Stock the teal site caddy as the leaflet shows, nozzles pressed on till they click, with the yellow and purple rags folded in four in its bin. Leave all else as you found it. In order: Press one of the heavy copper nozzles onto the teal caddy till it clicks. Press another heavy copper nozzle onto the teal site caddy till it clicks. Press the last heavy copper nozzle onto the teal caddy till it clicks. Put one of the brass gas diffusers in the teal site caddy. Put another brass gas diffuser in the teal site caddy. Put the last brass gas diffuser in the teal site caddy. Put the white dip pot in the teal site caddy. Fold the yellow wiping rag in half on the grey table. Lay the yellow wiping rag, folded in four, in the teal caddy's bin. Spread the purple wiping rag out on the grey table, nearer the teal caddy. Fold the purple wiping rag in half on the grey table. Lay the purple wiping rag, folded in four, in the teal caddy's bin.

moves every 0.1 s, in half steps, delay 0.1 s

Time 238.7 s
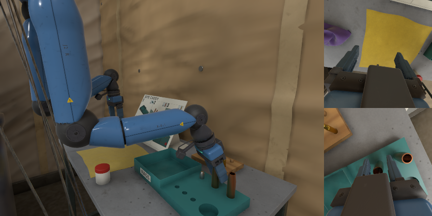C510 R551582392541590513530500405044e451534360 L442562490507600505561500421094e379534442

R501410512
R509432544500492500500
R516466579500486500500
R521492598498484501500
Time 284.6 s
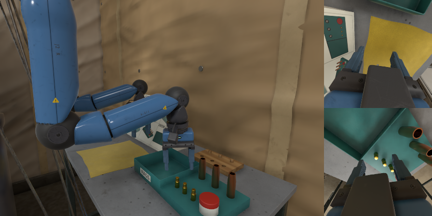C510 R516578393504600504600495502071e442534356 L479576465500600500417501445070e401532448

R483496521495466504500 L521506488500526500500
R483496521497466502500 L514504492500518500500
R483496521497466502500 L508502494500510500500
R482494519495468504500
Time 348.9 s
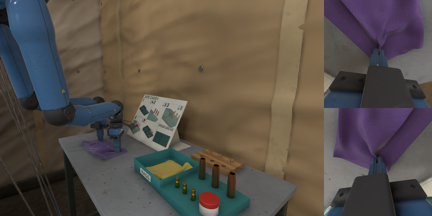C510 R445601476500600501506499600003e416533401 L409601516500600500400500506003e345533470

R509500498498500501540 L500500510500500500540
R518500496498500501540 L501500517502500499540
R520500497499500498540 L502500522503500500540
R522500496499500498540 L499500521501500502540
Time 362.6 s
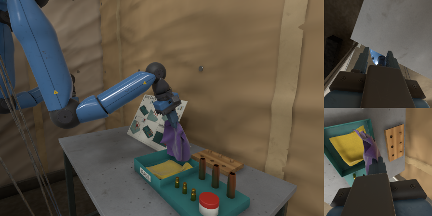C510 R521555433534591524575459551003e432531395 L368567517501600502584500446046e326534452

R568518548500500497500
R554538539
R530558522
R492556496
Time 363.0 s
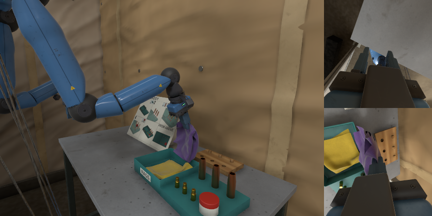C510 R532561441534591523575458551003e440528399 L368567517501600502584500446046e326534452

R462546474
R449538464
R450532465
R455532469
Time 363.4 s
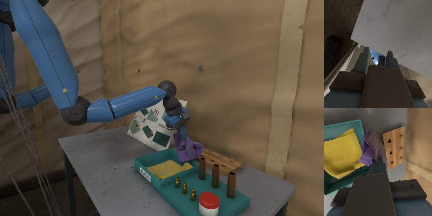C510 R523572435535590524575457551003e429532394 L368567517501600502584500446046e326534452

R459532471
R461534472
R461534472
R459532471
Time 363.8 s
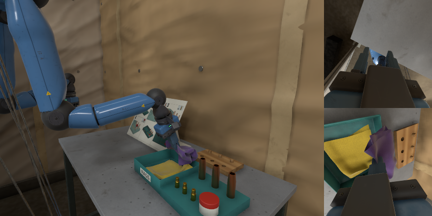C510 R515579430535591524575458551003e418534390 L368567517501600502584500446046e326534452

R459532471
R461534472
R463534476
R468532479
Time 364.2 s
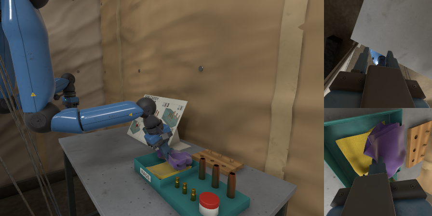C510 R507586423535591524575458551003e408534386 L368567517501600502584500446046e326534452

R475530481
R479530483
R480528488
R489516493
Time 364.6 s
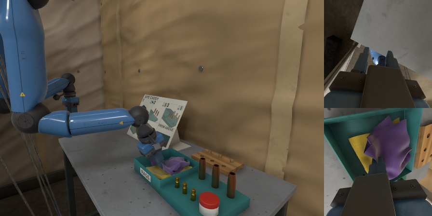C510 R501593419535591524575458551003e403534385 L368567517501600502584500446046e326534452

R496504498
hold
R500500500
hold
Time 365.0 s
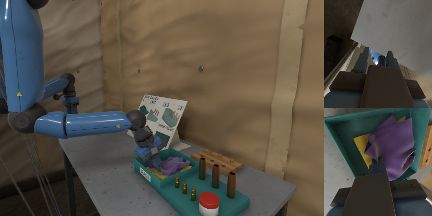C510 R500594419535591524575458551003e402534385 L368567517501600502584500446046e326534452

hold
hold
R500500500500500500523
hold
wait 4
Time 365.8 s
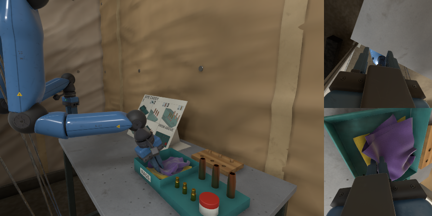C510 R500594419535591524575458551024e403534385 L368567517501600502584500446046e326534452

hold
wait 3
R489480493
R479458486
R478438484
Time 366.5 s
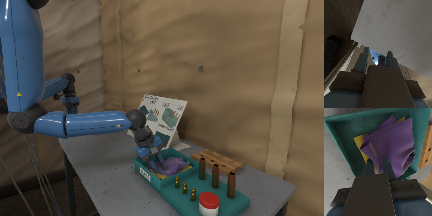C510 R499591418535591524575458551026e400533384 L368567517501600502584500446046e326534452

R479426486
R487420490
R496422495
R500438500
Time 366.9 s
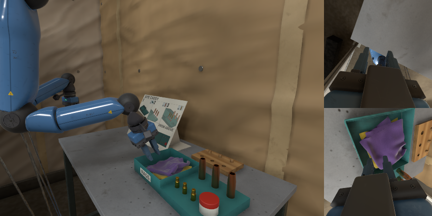C510 R495573415535590524575457551026e397533384 L368567517501600502584500446046e326534452

R501456502
R501476502
hold
hold
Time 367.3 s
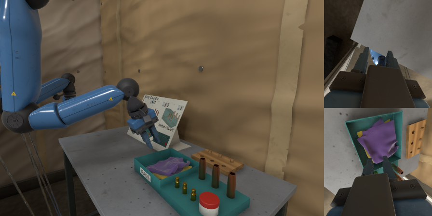C510 R495567415535591524575458551026e399533384 L368567517501600502584500446046e326534452

hold
R503502508500508503504
R505506513502518506500
R508510519502526509500
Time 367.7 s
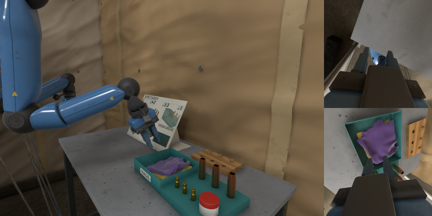C510 R496568417534591521580460544030e400534384 L368567517501600502584500446046e326534452

R508510524500530510500
R508510527502532509500
R507512525503532510500
R507510525503532510500
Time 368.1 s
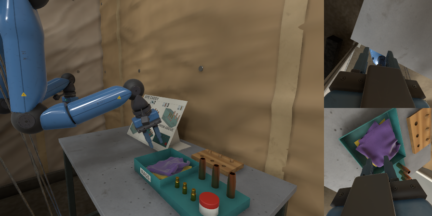C510 R497570422532594515590465525030e406534385 L368567517501600502584500446046e326534452

R508510527501534512500
R508512527500534510500
R508512527502532509500
R505510526503532510500
